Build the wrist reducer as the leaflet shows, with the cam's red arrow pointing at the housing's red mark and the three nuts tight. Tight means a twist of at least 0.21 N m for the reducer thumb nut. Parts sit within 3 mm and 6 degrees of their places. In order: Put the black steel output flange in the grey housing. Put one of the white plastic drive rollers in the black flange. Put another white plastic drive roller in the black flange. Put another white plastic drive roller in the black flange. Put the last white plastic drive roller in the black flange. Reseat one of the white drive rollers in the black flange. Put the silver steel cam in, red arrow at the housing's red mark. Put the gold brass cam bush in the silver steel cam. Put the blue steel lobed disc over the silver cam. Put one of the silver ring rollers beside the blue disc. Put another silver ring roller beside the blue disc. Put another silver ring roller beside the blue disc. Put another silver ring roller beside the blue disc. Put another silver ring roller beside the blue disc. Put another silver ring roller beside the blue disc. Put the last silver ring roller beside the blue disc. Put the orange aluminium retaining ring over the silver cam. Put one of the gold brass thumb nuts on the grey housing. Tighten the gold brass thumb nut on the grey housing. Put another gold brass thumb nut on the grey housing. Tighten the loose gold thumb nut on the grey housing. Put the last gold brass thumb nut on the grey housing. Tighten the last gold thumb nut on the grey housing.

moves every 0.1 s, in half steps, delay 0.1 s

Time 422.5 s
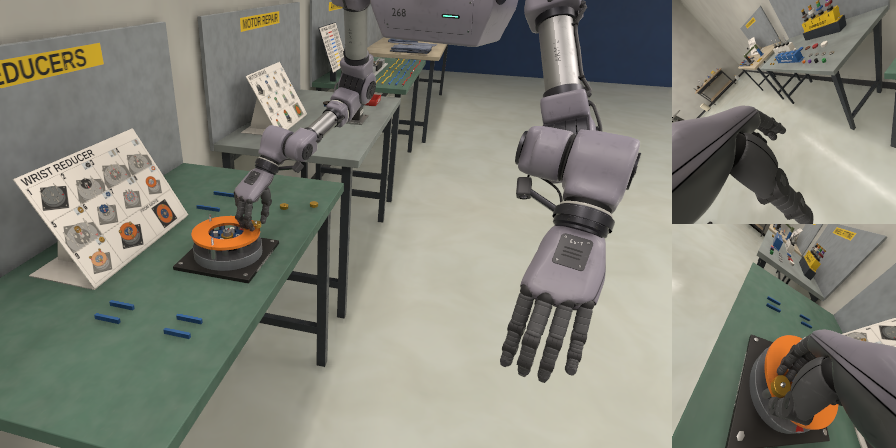C527 R451648539499600501448500415032t515523624i523570625m505570625r489540566l473537559e514572616 L565596370500600500556500583096t515512623i526395624m505394625r484394622l460398603e608566463

R500500500499486498500
hold
hold
Rt500501500m500499500
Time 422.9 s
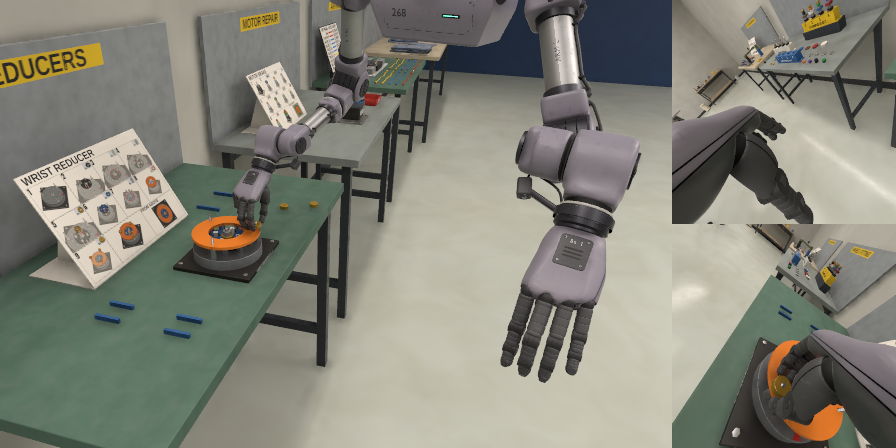C527 R451648539500600500453500412032t515523624i523570625m505570625r489540566l473537559e512571617 L565596370500600500556500583096t515512623i526395624m505394625r484394622l460398603e608566463

R500500500500502500500t500504500i500496500m500495500
R498500500500504500500
R500500500500504500500t500504500i500496500m500495500
R500500500500506500500t500504500i500496500m500495500
R500500500500510500500t500504500i500496500m500499500
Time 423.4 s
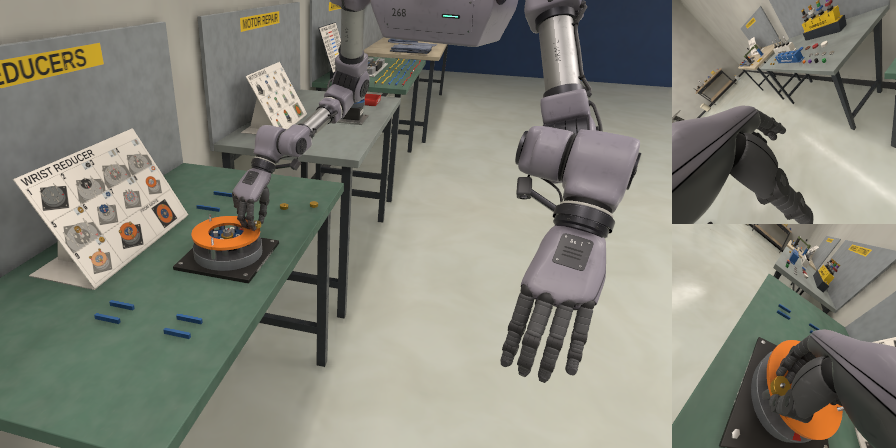C527 R451648539500600500451500413024t515527624i522566625m505565625r489540566l473537559e512571617 L565596370500600500556500583096t515512623i526395624m505394625r484394622l460398603e608566463

R500502500500528500500t500504499i500498500m500497499
R502502500500546500500t502517495i499493498m500491496r500500498l500501499
R502500499500558500500t503529488i499487495m500486493r500500497l500500497
R500500498500562500500t506536483i499482493m500481491
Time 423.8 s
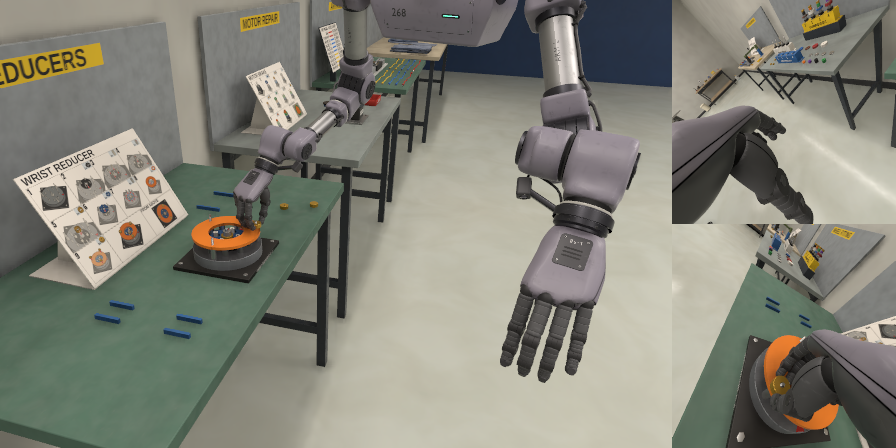C527 R451648539500600500430500428020t513530624i522565625m505564625r489540565l473538558e520573612 L565596370500600500556500583096t515512623i526395624m505394625r484394622l460398603e608566463

R500500498501562502500t507535484r500500497l500500498
R499498498501558502500t508535484i498481493m500480491r500500497l500500498
R499498498500538502500t509535484l500500498
Rr500500497l500500498
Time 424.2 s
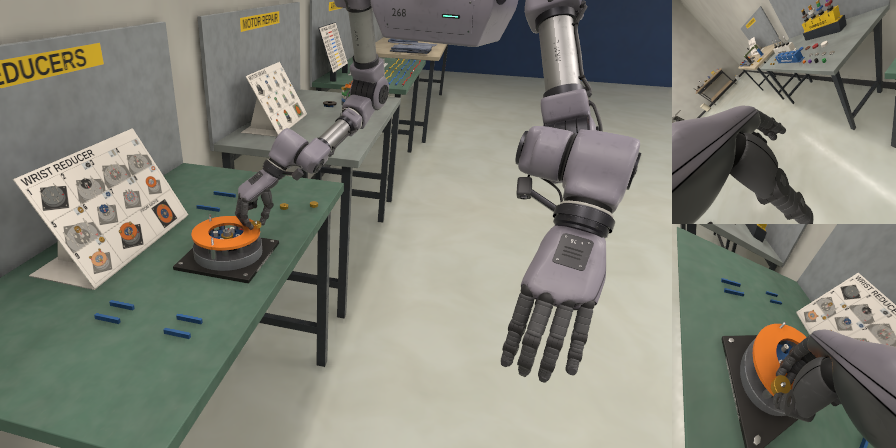C527 R451648539500600500407500464018t511531623i522564625m505563625r489540561l473538555e527575604 L565596370500600500556500583096t515512623i526395624m505394625r484394622l460398603e608566463

hold
Rt511536483r500501497l500501498
hold
hold
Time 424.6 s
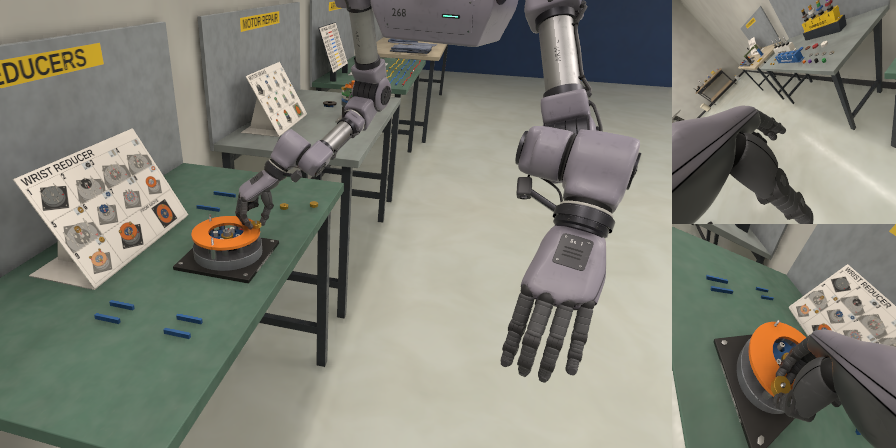C527 R451648539500600500406500465018t511531624i522563625m505563625r488540558l473538553e527575604 L565596370500600500556500583096t515512623i526395624m505394625r484394622l460398603e608566463

Rt511536483r500501498l500501499
hold
hold
R499498498500528500500t511536483m500481491r500502499l500501499
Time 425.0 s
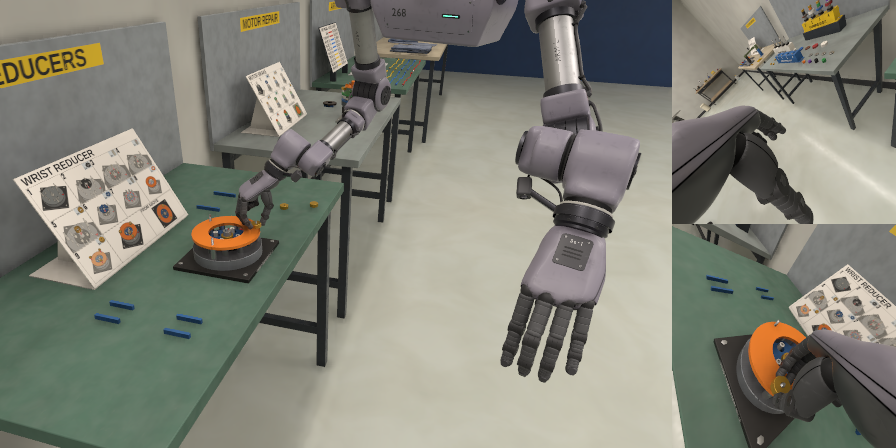C527 R451648539500600500406500465018t512530624i522563625m505562625r488542556l472539552e527575604 L565596370500600500556500583096t515512623i526395624m505394625r484394622l460398603e608566463

R499498498500552500500
R499498498500540500500
R499498498
Rt512537482
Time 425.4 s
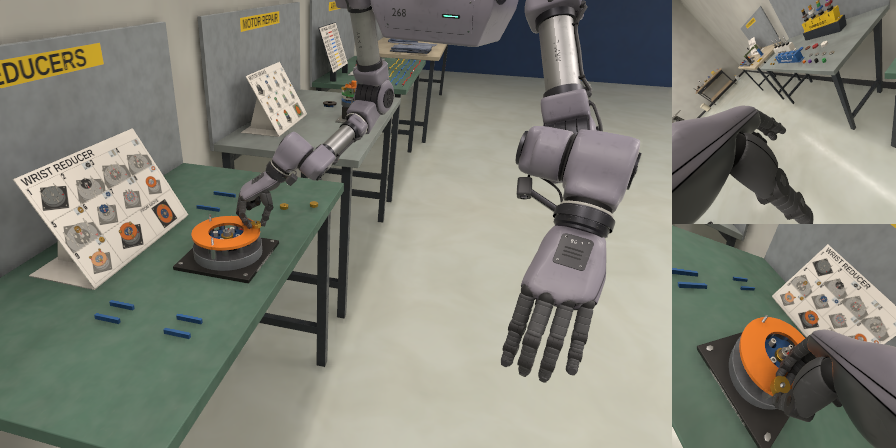C527 R451648539500600500401500488018t512530624i522563625m505562625r488543555l472540551e529576599 L565596370500600500556500583096t515512623i526395624m505394625r484394622l460398603e608566463

hold
R499498498500506500500
R499498498500530500500
R499498498500550500500
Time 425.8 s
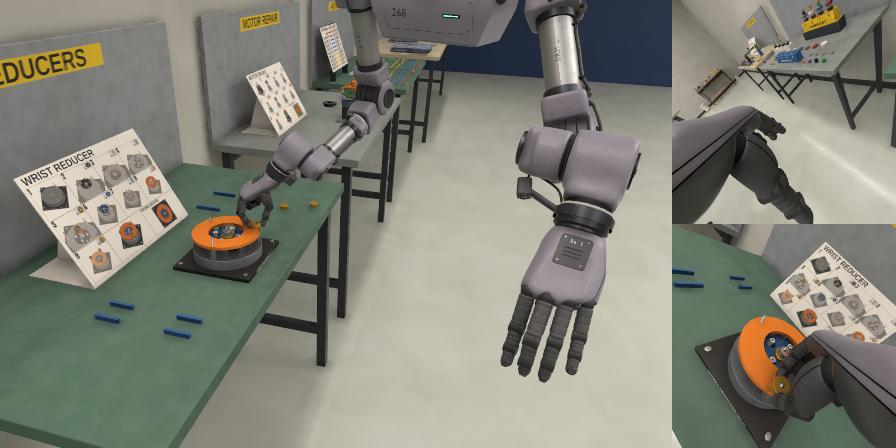C527 R451648539500600500401500490018t513530624i522563625m505562625r488543555l472540551e529576598 L565596370500600500556500583096t515512623i526395624m505394625r484394622l460398603e608566463

R499498498500538500500
hold
R499498498t514537482
hold
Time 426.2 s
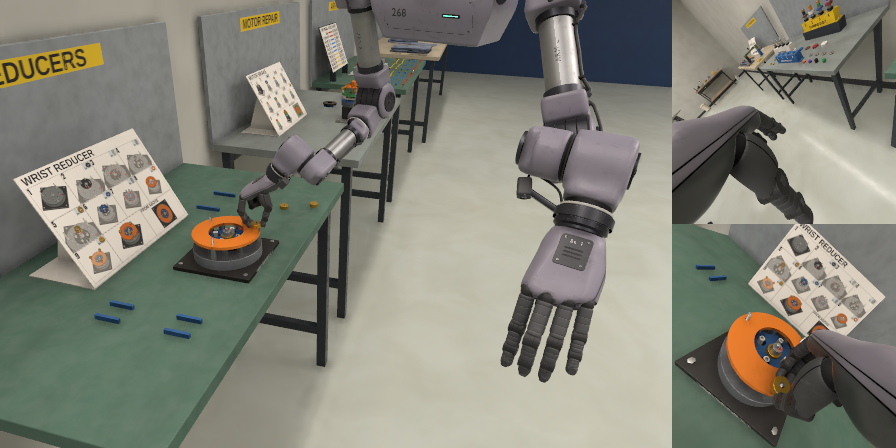C527 R451648539500600500401500513018t512530624i522563625m505563625r488543555l472540551e529578593 L565596370500600500556500583096t515512623i526395624m505394625r484394622l460398603e608566463

R499498498500508500500
R499498498500530500500
R497498497500550502500
R497498495500538502500
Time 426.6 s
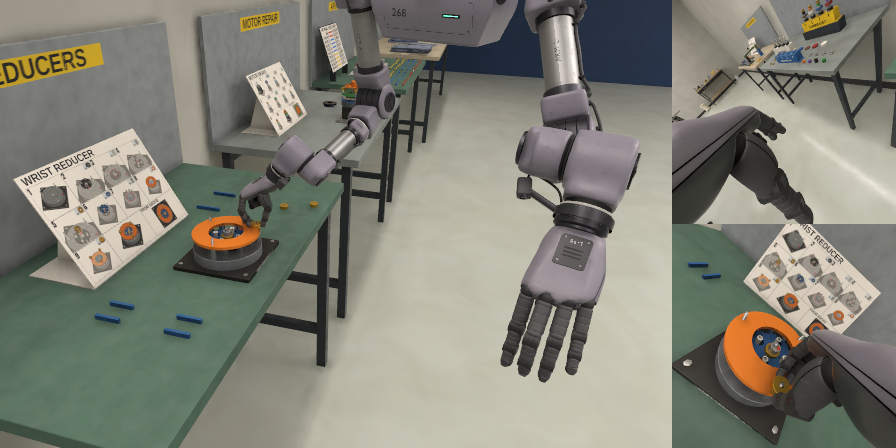C527 R451648539500600501403500526018t512530624i522564625m505562625r488543555l472540551e529578589 L565596370500600500556500583096t515512623i526395624m505394625r484394622l460398603e608566463

Rt515538481m500485492
hold
Ri498479492m500490494
Rt510528489i498483495m500493497
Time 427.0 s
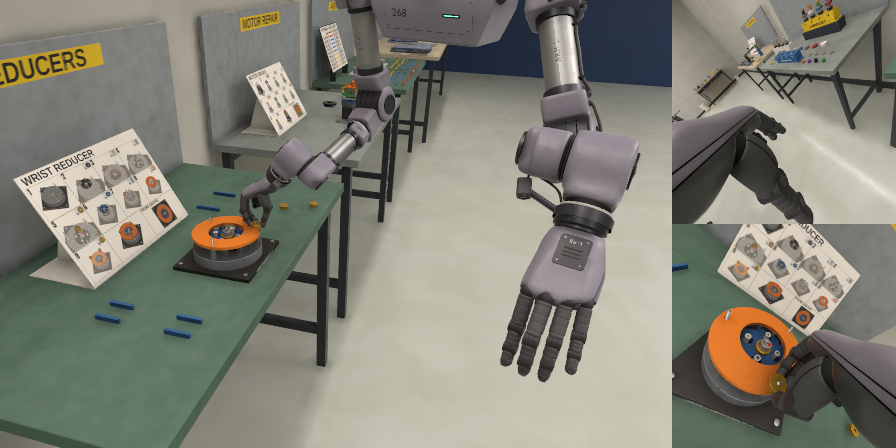C527 R452648540500600501407500537014t515531624i522565625m505556623r488543555l472540551e529579588 L565597371500600500556500583096t515512623i526395624m505394625r484394622l460398603e608566463

Rt503510497i499494498m500498499
Rt500499500i500500499m500501500
R493498488498498500500i500500499
R495498488498494500500t501500500i500501500m500501500
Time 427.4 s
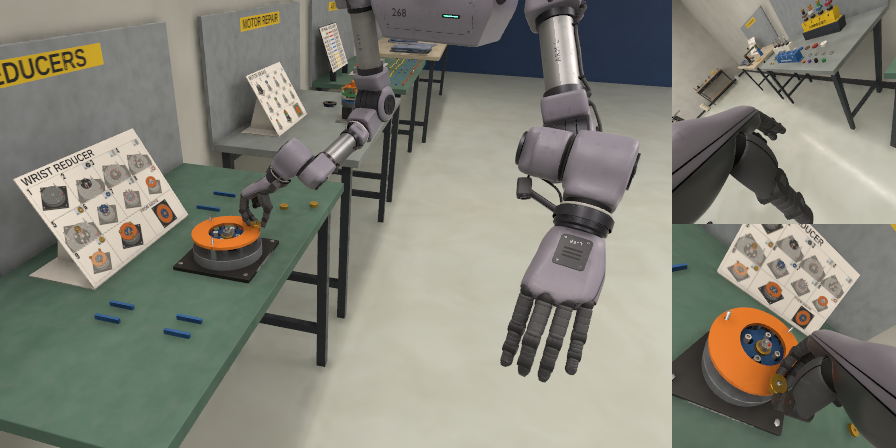C527 R451648540500600501407500536019t513528624i522567625m505558624r488543555l472540551e528579588 L565597371500600500556500583096t515512623i526395624m505394625r484394622l460398603e608566463

R496498491498482501500t502501500
R498498491498468501500t502499499i500503500m500502499
R498500491498456500500t502495499i501506500m500508500r500499503l500499502
R498498491498450500500t502495500m500511500r500499505l501498505
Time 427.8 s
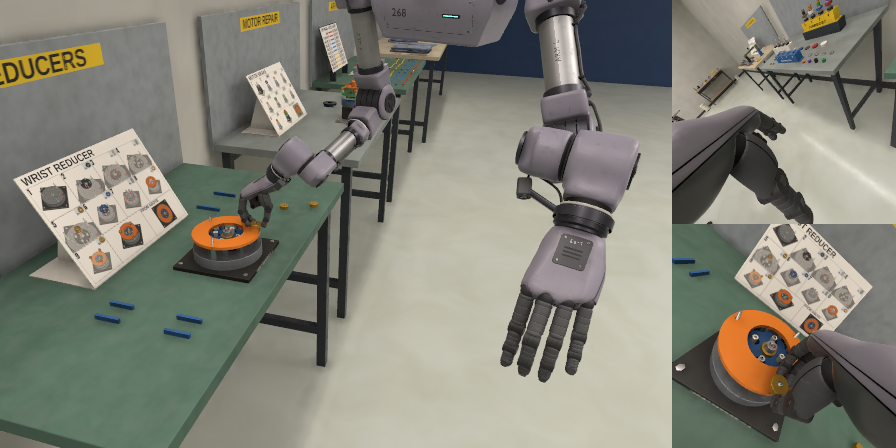C527 R451648540500600501402500521023t514527624i522569625m505561624r488543555l472540551e529578591 L565597371500600500556500583096t515512623i526395624m505394625r484394622l460398603e608566463

R499498496500464500500t501497501i500503501m500510501r500499505l501498506
Rt500500501i500499500m500504501r500499505l500499505
Ri500498500m500500501r500499505l500500504
Ri500497500r500499504
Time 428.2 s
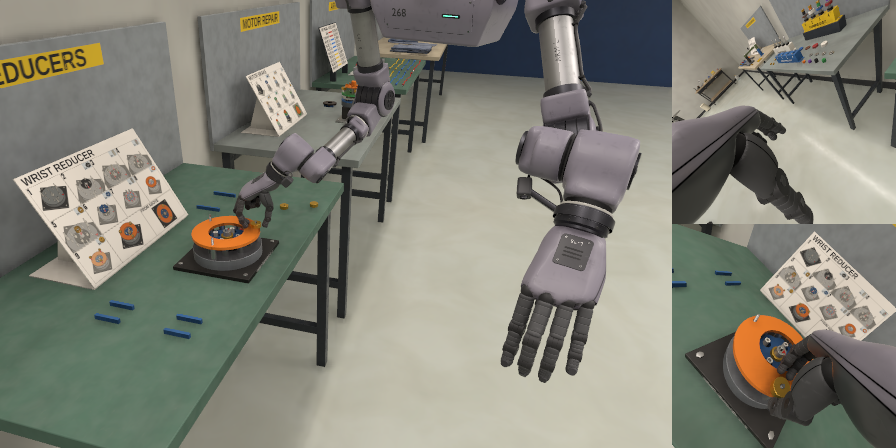C527 R451647538500600501400500500033t515523624i523572625m505571625r488542563l473538558e529577596 L565596370500600500556500583096t515512623i526395624m505394625r484394622l460398603e608566463

Rr500499503
Rr500499502
R500502500
R502502500
hold
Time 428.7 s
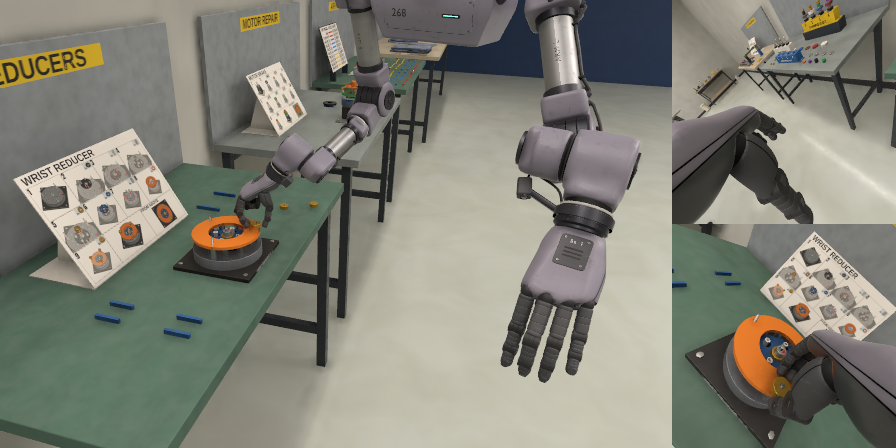C527 R451648539500600501400500500032t515523624i523570626m505570625r489540566l473538559e529577596 L565596370500600500556500583096t515512623i526395624m505394625r484394622l460398603e608566463

hold
hold
Rt500503500i500496500m500497500
Rt500505500i499494500m500495500
R500500500500502500500t500505500i499494500
